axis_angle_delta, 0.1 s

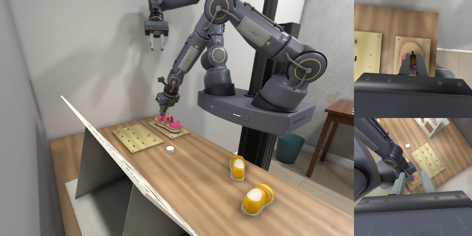R 331 -308 1184, 24 44 -87, 88 -48 0, 35. L 309 -300 868, 0 -50 -87, -100 -2 1, 12. Base. Camera 767 447 1173, -55 -75 -37, -81 59 2

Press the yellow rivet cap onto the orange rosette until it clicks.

right position: 0.1 -0.1 0.0; rotation: 0.71 0.70 0.01 0.1
left position: -0.4 0.4 -2.2; rotation: 0.91 0.40 -0.05 2.1; gripper: 0.0
base: 0.0 0.0 0.0
